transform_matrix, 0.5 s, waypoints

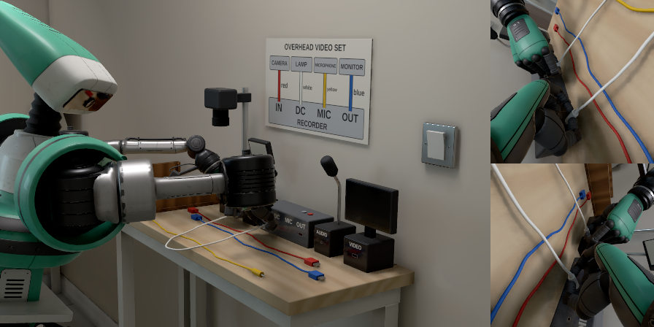R 648 72 885, 58 2 -81, -1 100 1, 1, tips 18 34 106, 18 57 108, 7 44 64, -10 43 58, -22 41 53. L 647 205 884, 44 1 -90, -3 100 -1, 1, tips 17 -35 107, 18 -58 108, 6 -45 63, -10 -43 56, -22 -42 51. Base. Camera -298 -1301 1351, 53 83 -18, 84 -54 0
right matrix: -0.812 -0.014 0.584 0.648 -0.004 1.000 0.019 0.072 -0.584 0.013 -0.812 0.885; gripper: 0.001; thumb: 0.018 0.034 0.106; index: 0.018 0.057 0.108; middle: 0.007 0.044 0.064; ring: -0.010 0.043 0.058; little: -0.022 0.041 0.053
left matrix: -0.898 -0.030 0.440 0.647 -0.030 1.000 0.007 0.205 -0.440 -0.007 -0.898 0.884; gripper: 0.001; thumb: 0.017 -0.035 0.107; index: 0.018 -0.058 0.108; middle: 0.006 -0.045 0.063; ring: -0.010 -0.043 0.056; little: -0.022 -0.042 0.051
base: 0.000 0.000 0.000

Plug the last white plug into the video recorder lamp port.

right matrix: -0.814 -0.022 0.580 0.659 -0.011 1.000 0.023 0.069 -0.580 0.012 -0.814 0.885; thumb: 0.019 0.049 0.099; index: 0.022 0.043 0.099; middle: 0.007 0.045 0.064; ring: -0.010 0.043 0.056; little: -0.022 0.042 0.052
left matrix: -0.898 -0.030 0.440 0.658 -0.030 1.000 0.008 0.207 -0.440 -0.006 -0.898 0.885; gripper: 0.000; thumb: 0.019 -0.051 0.098; index: 0.021 -0.043 0.099; middle: 0.006 -0.045 0.062; ring: -0.010 -0.044 0.055; little: -0.021 -0.042 0.051
base: 0.000 0.000 -0.001
